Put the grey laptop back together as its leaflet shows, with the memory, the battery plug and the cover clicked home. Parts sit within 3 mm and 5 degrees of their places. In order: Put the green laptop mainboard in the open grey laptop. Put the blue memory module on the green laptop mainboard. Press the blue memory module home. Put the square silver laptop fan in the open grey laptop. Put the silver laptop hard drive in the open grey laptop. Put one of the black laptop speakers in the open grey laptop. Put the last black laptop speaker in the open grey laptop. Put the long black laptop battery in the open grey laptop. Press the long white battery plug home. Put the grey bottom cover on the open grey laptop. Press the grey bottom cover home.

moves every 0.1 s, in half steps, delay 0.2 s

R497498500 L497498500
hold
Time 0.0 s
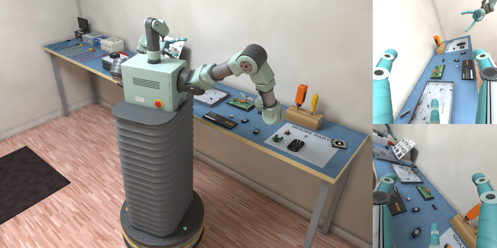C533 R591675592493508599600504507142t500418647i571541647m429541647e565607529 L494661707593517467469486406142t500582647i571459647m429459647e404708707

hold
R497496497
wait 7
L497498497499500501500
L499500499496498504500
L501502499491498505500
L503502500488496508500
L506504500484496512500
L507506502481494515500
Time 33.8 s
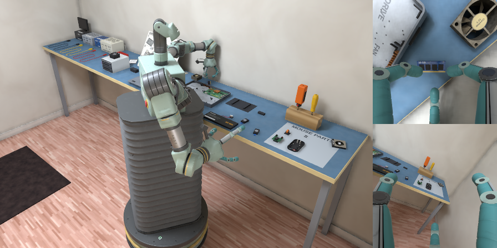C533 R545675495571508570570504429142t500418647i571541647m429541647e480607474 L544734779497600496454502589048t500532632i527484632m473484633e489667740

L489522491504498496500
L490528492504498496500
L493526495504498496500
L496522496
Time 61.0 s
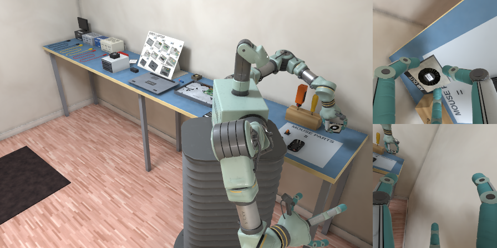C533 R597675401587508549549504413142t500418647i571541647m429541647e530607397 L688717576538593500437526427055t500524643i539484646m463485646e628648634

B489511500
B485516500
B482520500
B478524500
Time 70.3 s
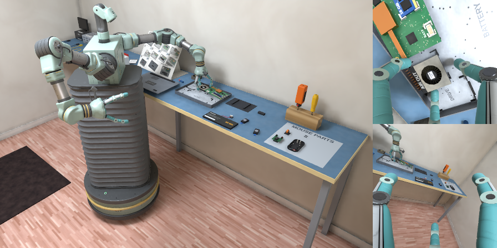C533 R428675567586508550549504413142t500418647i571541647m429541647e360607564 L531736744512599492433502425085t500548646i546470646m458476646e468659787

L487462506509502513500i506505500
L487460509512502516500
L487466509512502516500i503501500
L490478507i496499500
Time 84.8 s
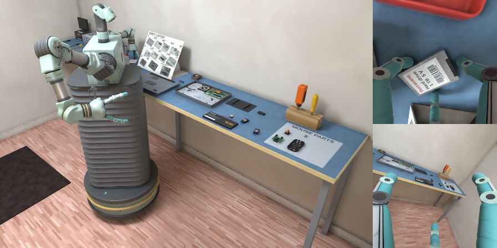C533 R428675568587508550549504413142t500418647i571541647m429541647e360607564 L388741891500600500504500600090t500553646i546473646m454474646e360675827

Lt500488500i489506500m511506500
Lt500488500
Lt500488500i489506500m511506500
Lt500498500i496502500m504502500
Lt500493498i487507498m512507498
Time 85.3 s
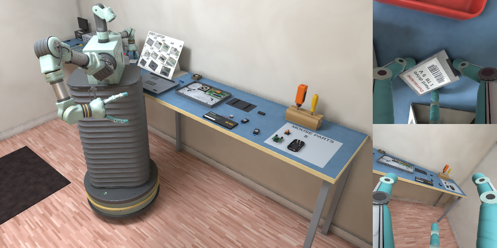C533 R428675568587508550549504413142t500418647i571541647m429541647e360607564 L388741891500600500504500600078t500544647i542476646m459477647e360675827

Lt500488496i479512495m521511495
Lt500485496i476513494m524513494
Lm523512494
L500496500
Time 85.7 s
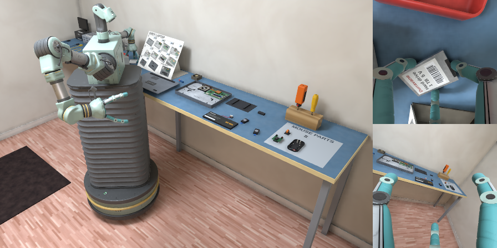C533 R428675568587508550549504413142t500418647i571541647m429541647e360607564 L388741891500600500504500600074t500541646i541477646m460478646e360675827

L499488501m523511494
L500472500i477511494
L499454499
L500440497
L500432497i476509495m524510494e492474500
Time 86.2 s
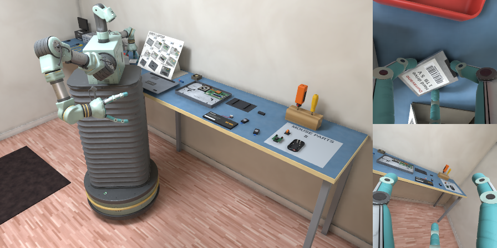C533 R428675568587508550549504413142t500418647i571541647m429541647e360607564 L387740891500600500504500600072t500540646i540478646m460478646e359674827

L501440499
L501454499
hold
L501488499
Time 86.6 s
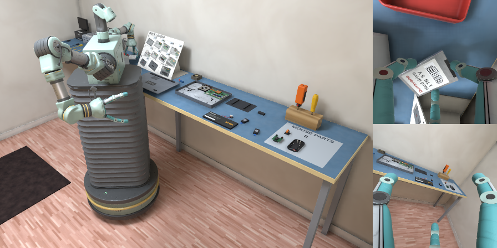C533 R428675568587508550549504413142t500418647i571541647m429541647e360607564 L388730891500600500504500600072t500540646i540478646m460478646e357669827

hold
hold
Lm525509494
L499494499
L499482499i475509494
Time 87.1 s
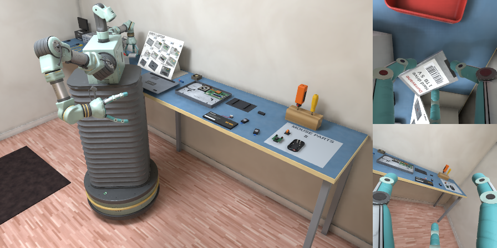C533 R428675568587508550549504413142t500418647i571541647m429541647e360607564 L388727891500600500504500600072t500540646i540477646m460478646e357668827

L497464497
L496434496
L495408491
L495392483
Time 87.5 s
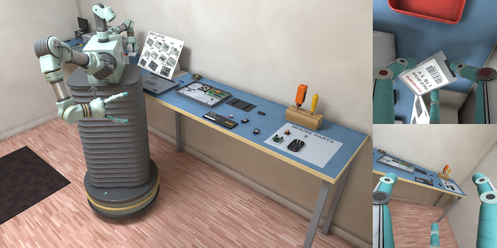C533 R428675568587508550549504413142t500418647i571541647m429541647e360607564 L387724891500600500504500600072t500540646i540477646m460477646e357667827

L497392464e471456492
L497406435t500488497i474508494m525509494
L500424405500502500500
L506448376503512500500
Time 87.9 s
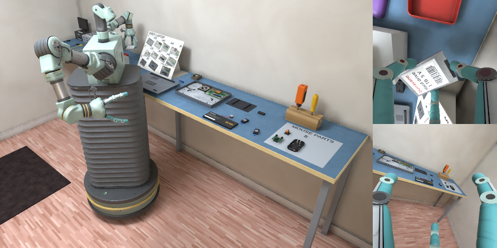C533 R428675568587508549549504413142t500418647i571541647m429541647e360607564 L387706887500600500504500600072t500540646i540477646m460477646e354658827

L517470358507526502500i475508494m524508494e415506451
Re499500501 L531494350513546502500e427524453
L548510351518566505500e447532462
L566522356521582505500
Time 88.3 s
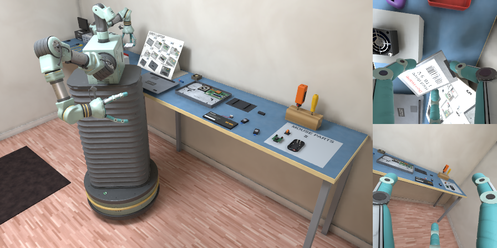C533 R428675568587508549549504413142t500418647i571541647m429541647e360607564 L388698866500600504513496599072t500539646i540476646m460477646e340656820

L577524362521590505500t500490498m525508494
L587528370515594505500e518516511
L592526375507596507500e537510529
L596526380498596510500e566504546
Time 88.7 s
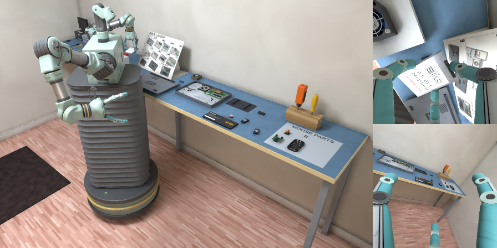C533 R428675568587508549549504413142t500418647i571541647m429541647e360607564 L399701842501598517557485581072t500539646i540476646m460477646e333660815

L599522386491596511500e588496555
L603524390487596512500e609494560
L605522393487598512500e630492560
L607522395488598511500i475508494m526507494e640490556
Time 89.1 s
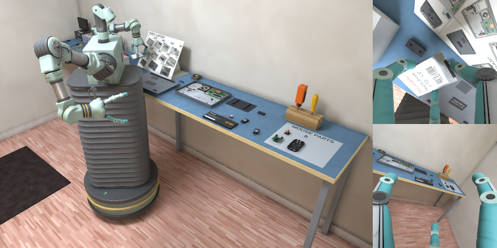C533 R428675567587508550549504413142t500418647i571541647m429541647e360607564 L415706821505599516593490536072t500539646i540476646m460477646e342661821

L607520397490596509500e656486547
L608522399495596507500
L609522400498596504500
L611522402504596499500
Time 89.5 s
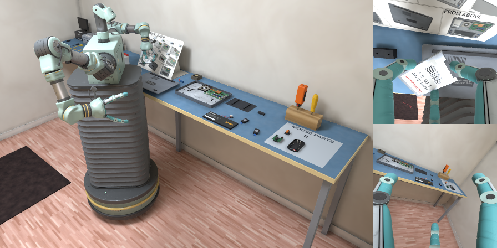C533 R428675568587508550549504413142t500418647i571541647m429541647e360607564 L433710803504600507598497479072t500539646i540476646m460476646e366659831

L611522405507596493500
L613522408512594489500t500491498i475507494
Re500500500 L613522410513594488500e656498469
L616522413513594488500e646496459
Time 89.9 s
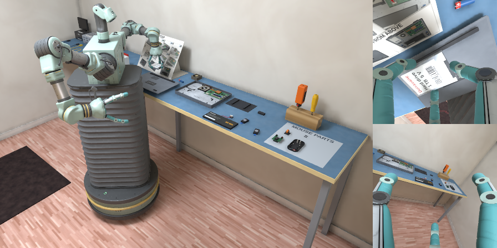C533 R428675568587508550549504413142t500418647i571541647m429541647e360607564 L453714785508599506570499428072t500539646i540476646m460476646e397657833

L617524415513594491500
L623526418511594498500
L627528422508594506500
L632528428505594514500t500492499m526507494
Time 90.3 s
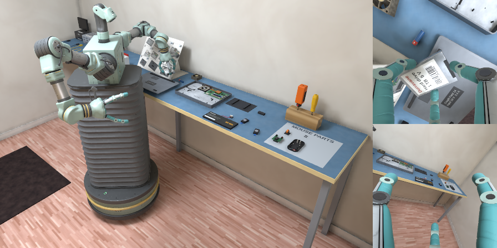C533 R428675567587508550549504413142t500418647i571541647m429541647e360607564 L474719770518598507519504402072t500539646i540476646m460476646e424657826

L635528434503592521500
L636532444505586523500
L630532455503578521500i474507494
L606526471501562516500
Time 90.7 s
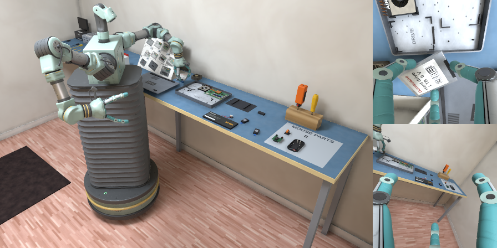C533 R428675567587508550549504413142t500418647i571541647m429541647e360607564 L497725757510599502463506407072t500539646i540476646m460476646e446657813

L577518484498544510500m526506494
L541508495498524504500
L516502499500510500500t500493498i474506494
hold
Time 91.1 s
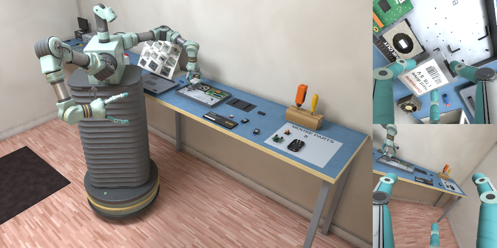C533 R428675567586508550549504413142t500418647i571541647m429541647e360607564 L515730751501600501433501426072t500539646i540476646m460476646e462657797

L497496503
hold
hold
hold
L497498503
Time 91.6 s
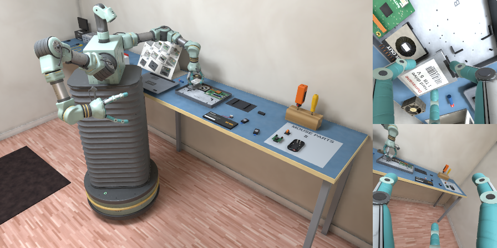C533 R428675567587508550549504413142t500418647i571541647m429541647e360607564 L516730751501600501431501428072t500539646i540476646m460476646e463657795

L496498504
hold
hold
hold
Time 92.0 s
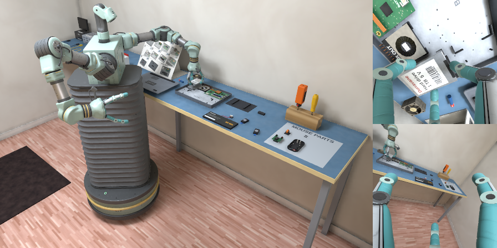C533 R428675567587508550549504413142t500418647i571541647m429541647e360607564 L516730751501600501431502428072t500539646i540476646m460476646e463657795

L498504504497500497500
L500512506495500494500
L500522508493498493500
L498526507493498493500
L498526504
